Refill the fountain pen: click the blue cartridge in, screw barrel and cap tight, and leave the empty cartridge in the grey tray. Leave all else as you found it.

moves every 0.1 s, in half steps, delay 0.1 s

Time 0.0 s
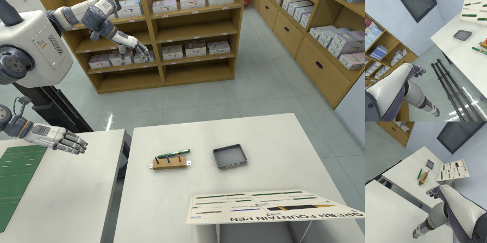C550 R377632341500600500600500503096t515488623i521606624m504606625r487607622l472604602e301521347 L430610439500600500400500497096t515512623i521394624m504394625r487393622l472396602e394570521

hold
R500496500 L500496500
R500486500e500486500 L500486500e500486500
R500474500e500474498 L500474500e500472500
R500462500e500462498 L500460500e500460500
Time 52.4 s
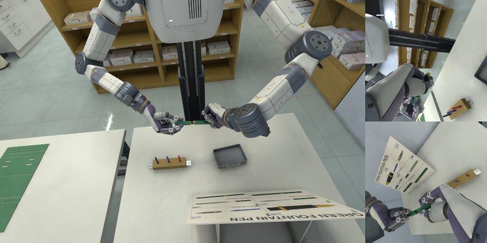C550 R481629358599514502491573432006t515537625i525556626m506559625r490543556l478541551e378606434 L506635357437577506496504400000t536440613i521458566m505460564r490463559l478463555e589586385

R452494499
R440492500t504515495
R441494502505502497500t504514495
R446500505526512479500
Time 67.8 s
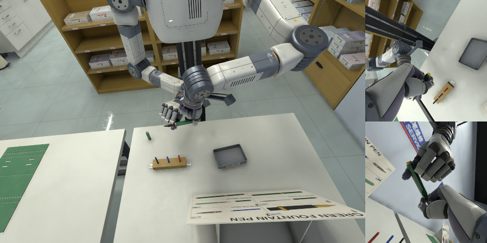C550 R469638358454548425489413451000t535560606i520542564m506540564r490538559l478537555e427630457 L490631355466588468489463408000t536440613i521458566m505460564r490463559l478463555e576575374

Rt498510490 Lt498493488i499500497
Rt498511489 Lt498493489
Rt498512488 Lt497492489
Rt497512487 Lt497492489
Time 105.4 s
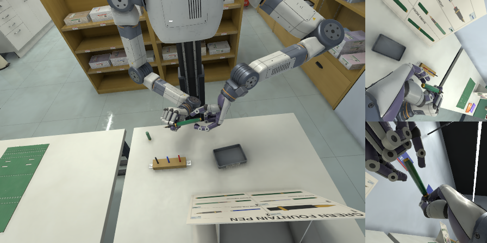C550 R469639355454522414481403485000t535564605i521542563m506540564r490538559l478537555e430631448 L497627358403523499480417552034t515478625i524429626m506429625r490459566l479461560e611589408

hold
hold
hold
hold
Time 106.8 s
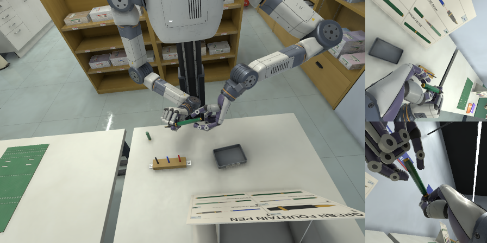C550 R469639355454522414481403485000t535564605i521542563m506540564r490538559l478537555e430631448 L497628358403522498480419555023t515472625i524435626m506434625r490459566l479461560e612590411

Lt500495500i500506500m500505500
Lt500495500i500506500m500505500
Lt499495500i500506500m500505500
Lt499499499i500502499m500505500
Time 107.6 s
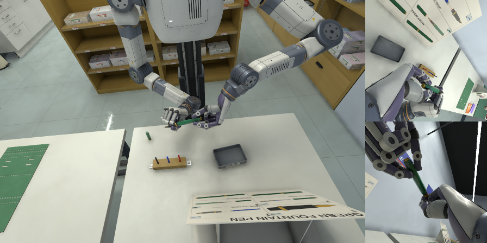C550 R469639355454522414481403485000t535564605i521542564m506540564r490538559l478537555e430631448 L497628358403522498479413544008t515466624i524444625m506442625r490459565l479461559e611589409

L500500498616476503500t504485495i499507497m500507497r500500497l501499497
L500498500618476504500t504484495i498508497m500508497r500500497l501500497
L500498502616476505500t504483494m499508496l500500498
L500498502619474506500i498508497r500500497l500500498
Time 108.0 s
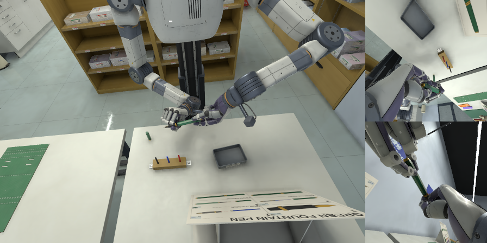C550 R469639355454522414481403485000t535564605i521542564m506540564r490538559l478537555e430631448 L497628358402522498480409464006t514464624i524445625m506442625r490459561l479460555e605587399

L500498500616474505500l500500498
L500500500616476505500
Ri499500500 L500500500617476507500t505484495i498509497r499499498l500499498
L500500500616474505500
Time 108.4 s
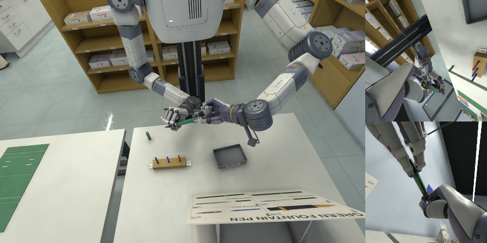C550 R469639355454522414481403485000t535564604i521542564m506540564r490538559l478537555e430631448 L497627358402521498496468405006t514464624i524444626m505442625r491460559l479461553e596593395

L500500500614474503500
L500500502614474505500r500499499l500499499e486536526
L500500502614474505500
L500500500616474505500
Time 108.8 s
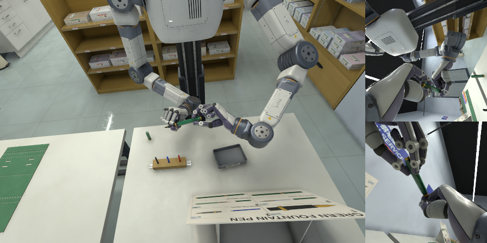C550 R469639355454522414481403485000t535564604i520542564m506540564r490538559l478537555e430631448 L497627358402521497513550414006t515464624i524444626m505442625r490459557l478459552e590600398

L500500500614474505500i498510496r500499499
L500500502616472505500
L500500502616472505500
L500498502616472505500
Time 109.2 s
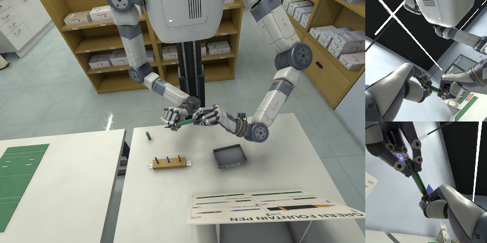C550 R469639355454522414481403485000t535564605i520542563m506540564r490538559l478537555e430631448 L497628358402521496521596484005t515464624i525445626m505442624r490457556l478459551e594607409

L500498502614474503500e549496566
L500500500614474503500
L500500500616472503500
Ri500499500 L500500502610474502500
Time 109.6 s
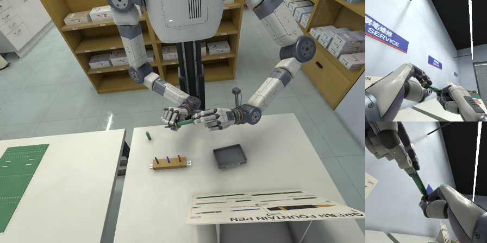C550 R469639355454522414481403485000t535564605i520542563m506540564r490538559l478537555e430631448 L497628358402522496514575565005t515464624i525445626m505443624r490457556l478459551e603607423

Ri500499500 L500498502605476501500
Ri500501500 L499498504577484502500
Ri500501500 L499498504535492500500
L500500500
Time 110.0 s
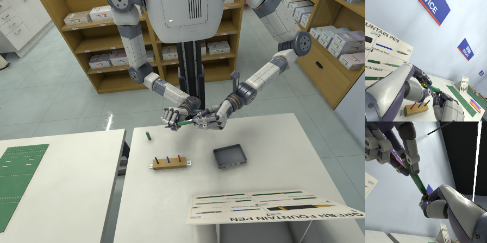C550 R469639355454522414481403485000t535564604i521542563m506540564r490538559l478537555e430631448 L497628358403522497500513599005t515464624i525445626m505443624r490457556l478459551e605609436

hold
L501500498498500500500
L500500500
Ri499500501
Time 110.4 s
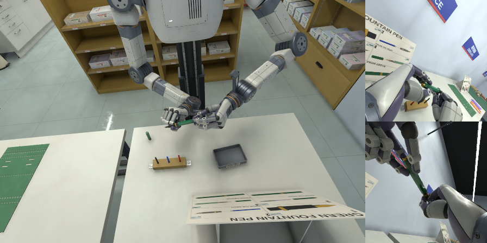C550 R469639355454522414481403485000t535564604i521542563m506540564r490538559l478537555e430631448 L497628358403523496498510600005t515464624i525445626m505443624r490457556l478459551e604611438

hold
Ri499499501
L502500500
L506500499
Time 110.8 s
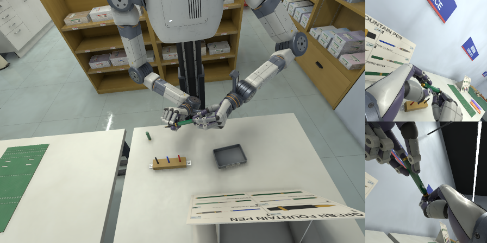C550 R469639355454522414481403485000t535564604i521542563m506540564r490538559l478537555e430631448 L497628358403523496498510599005t515464624i525445626m505443624r490457556l478459551e604611438

Ri499500500 L508498500t504484494i497510496m500506498
L508498500
hold
hold
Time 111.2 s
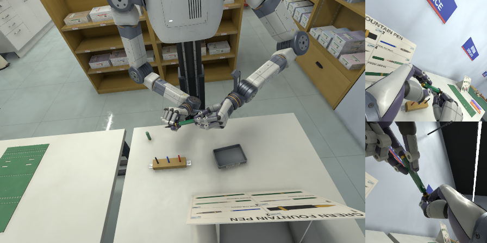C550 R469639355454522414481403485000t535564604i521542564m506540564r490538559l478537555e430631448 L498627358403523496498510599005t515464624i525444626m505442625r490457556l478459551e605609438

hold
Ri499501500
hold
L500498502
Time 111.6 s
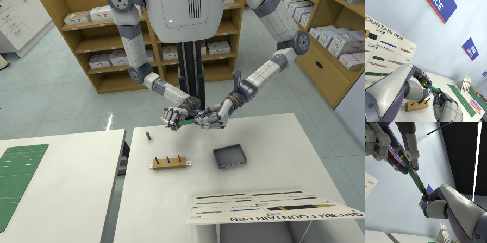C550 R469639355454522414481403485000t535564604i520542563m506540564r490538559l478537555e430631448 L499627358403523496498510599005t515464624i525444626m505442625r490457556l478459551e606609438

hold
hold
Li497511496m500507497
hold
Ri499499501
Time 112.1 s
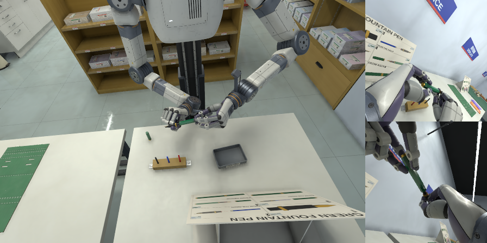C550 R469639355454522414481403485000t535564604i520542563m506540564r490538559l478537555e430631448 L499627359403523496498510599005t515464624i525444626m505442625r490457556l478459551e606609439

L504498501
L523494501
L544490502
L554486501
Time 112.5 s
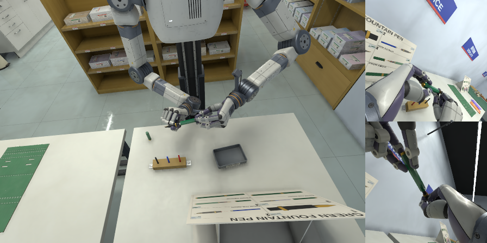C550 R469639355454522414481403485000t535564604i520541564m506540564r490538559l478537555e430631448 L500627359403523496498510599005t515464624i525444626m505443625r490457556l478459551e607608438

L556486503
Ri500501500 L556488503t504484495i496512495
L559490504497504495500
L575498513482512476500
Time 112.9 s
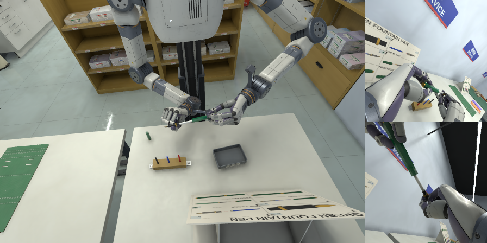C550 R469639355454522414481403485000t535564604i520542564m506540564r490538559l478537555e430631448 L512624359403523496498510599005t515464624i524444626m505443625r490457556l478459551e617596438

L592510523467518457500
L594528533458522444500
L586544539452526440500
L573558540456526439500
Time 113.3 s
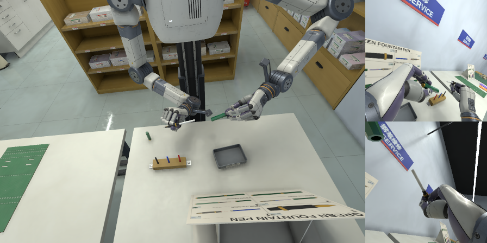C550 R469639355454522414481403485000t535564604i521542563m506540564r490538559l478537555e430631448 L530627364412548499514529595006t516464625i523444626m505443625r490457556l478459551e629575436

Ri500499500 L560564537465520439500
L542558527485506432500
L523548519504492423500t503488496i499509496m501503498l500499500
Ri499500500 L514548515511484419500
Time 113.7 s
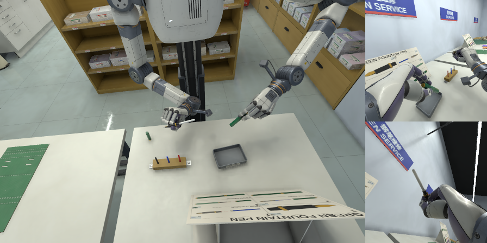C550 R469639355454522414481403485000t535564604i521542563m506540564r490538559l478537555e430631448 L544641371443582494543536583006t516464625i523444626m505443625r490457556l478459551e632567441

L512556514511484425500t503485495i498510496m500505498
L513574511508486440500t503483494i497511496
L513590509505490462500
L508584506504494481500t503486495i498510496m500505498
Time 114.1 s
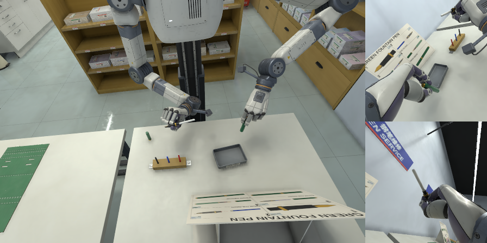C550 R469639355454522414481403485000t535564604i521542563m506540564r490538559l478537555e430631448 L549653373491600496545507589006t516464624i524444626m506443625r490457556l478458551e629574437

L503560503t503485494i498511495m500506497
Ri499500500 L500532502500500498500t503484494i497512495
Lt503486495i497510496m500505497
Lm500505498
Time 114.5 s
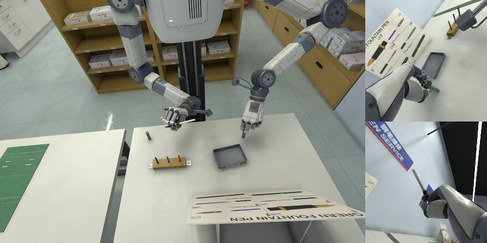C550 R469639355454522414481403485000t535564604i521542563m506540564r490538559l478537555e430631448 L551667374500600498543502590006t515464624i524445625m506443625r490457556l478458551e625583436

L500500498t503489497i498509497m500503499
hold
hold
Lm500504498
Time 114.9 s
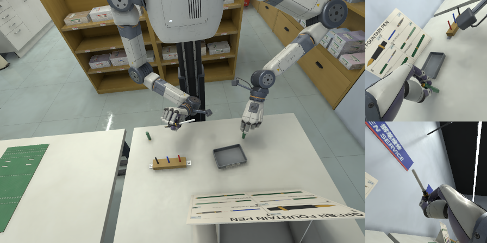C550 R469639355454522414481403485000t535564604i521542564m506540564r490538559l478537555e430631448 L550667374500600498543502590006t516465624i524444626m506442625r490457556l478458551e625583436

hold
Rt495516478
L500504500499500502500
L502510500
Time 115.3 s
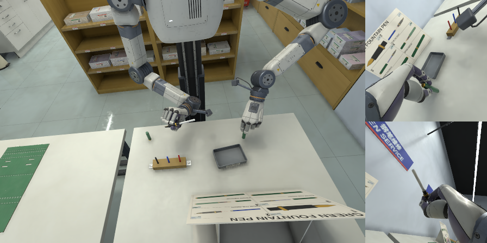C550 R469639355454522414481403485000t535564604i521542564m506540564r490538559l478537555e430631448 L550667374500600498543502590006t516465624i524444626m506443625r490457556l478458551e625583436

L502512500
L500510500
L500508500
L500508500
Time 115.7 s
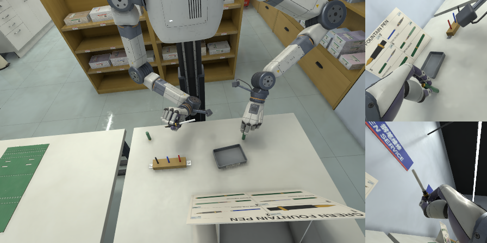C550 R469639355454522414481403485000t535564604i521542564m506540564r490538559l478537555e430631448 L551669374499600497543503590006t516465624i524444626m506443625r490457556l478458551e625584436

hold
Rt495516479 L500502502
hold
hold
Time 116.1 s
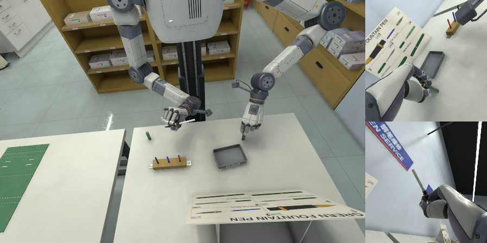C550 R469639355454522414481403485000t535564604i521542564m506540564r490538559l478537555e430631448 L551670374499600497543503590006t516465624i524444626m506443625r490457556l478458551e625584437

L500502500
L500504500
L500506500
L500500500t503487496
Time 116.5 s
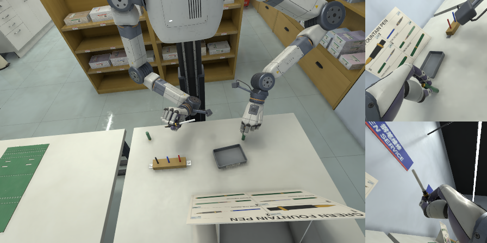C550 R469639355454522414481403485000t535564604i521542564m506540564r490538559l478537555e430631448 L550670374499600497543503590006t516465624i524444626m506443624r490457556l478458551e625585437

Lt503486495
hold
hold
hold
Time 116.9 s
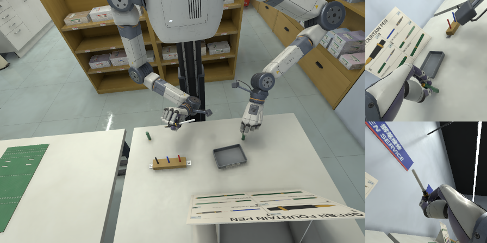C550 R469639355454522414481403485000t535564604i521542564m506540564r490538559l478537555e430631448 L550670374499600497543503590006t516464624i524444626m506442625r490457556l478458551e625585437

hold
R502504500505500505500 Lt502491498i498507498m500503499
R503508497513500509500 Lt500497499i500502499m500501499
R503508497515500511500 Lt500501500i500499500m500499500
R503506497515498511500 L502496500t500503500i500497500m500496500
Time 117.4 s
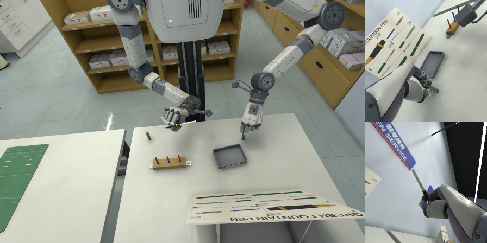C550 R469640355453525415485403480000t535564604i521542564m506540564r490538559l478537555e430631448 L550670374499600497543503590008t515465624i524443626m506442625r490457556l478458551e625585437

R503506497515498511500 L500472500t500505500i500494500m500494500
R503506497515500511500 L498442500t500510500i501487499m500488500r500503503l500500503
R503506497515500511500 L494416499498500500500t500507500i500490500m500493501r500502506l500501504
R503504497515500511500 L487402497496500501500i499495500r500501505l501503506
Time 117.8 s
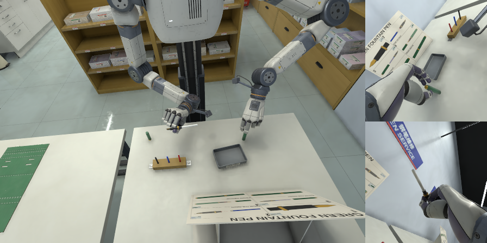C550 R470641354451530418493405469000t535564604i521542564m506540564r490538559l478537555e429631450 L550662374499600497543503590024t515472624i525434625m506433625r490459558l478458552e626581437

R503504497514498509500t495516480i499501500 L464398494490498502500r500500503l501502503
R501504498516498508500 L439398488484494502500r500500502l500500502
R501506498515498511500i499500500 L418412483478488503500r500500502l500500502e471552464
R501506498515500511500 L406428478477484508500r500500502
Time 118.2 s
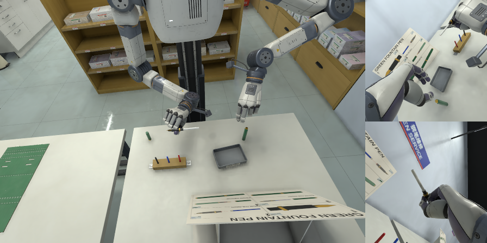C550 R470642354450536421500409458000t535565604i520543563m506540564r490538559l478537555e429631451 L541641372498599488540512591028t515475624i523432626m506431626r490460562l478460557e627578435

R503506497515500511500 L395446474476476510500r500500502
R505506497515500511500 L388462472475470514500r500500502l501500501
R503506497514500509500 L383478469476464518500r500500502
R501506498514498509500 L382494465478462520500l500501501e346618469
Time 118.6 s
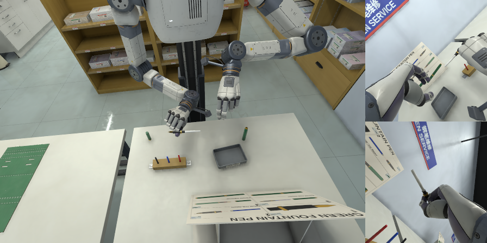C550 R471644353447540426507414449000t535565604i520542564m506540564r490538559l478537555e429630452 L519630366493595470521531593028t515475624i523432626m506431626r490460565l479460559e611600426

R503508495515498511500t495515479 L388518461483466516500l500501501e352588476
R503508495515500511500 L402536460489472513500e375560485
R503504497510500506500 L438532472494484508500
Ri500499500
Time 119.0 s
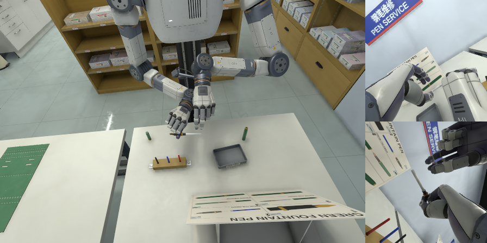C550 R471646353444544430513421440000t535565604i520542564m506540564r490538559l478537555e430630453 L497634357491590458495542591028t515475624i523432626m506431626r490460566l479461560e582619420

R502500501t495516479
hold
hold
hold
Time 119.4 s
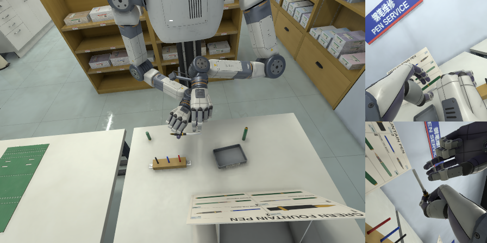C550 R472645353444544430513421440000t535565604i521542564m506540564r490538559l478537555e430630453 L496634357491590457494542590028t515475624i523432626m506431626r490460566l479461560e578621420

R498502499i499500499
L500502498
hold
L500500500
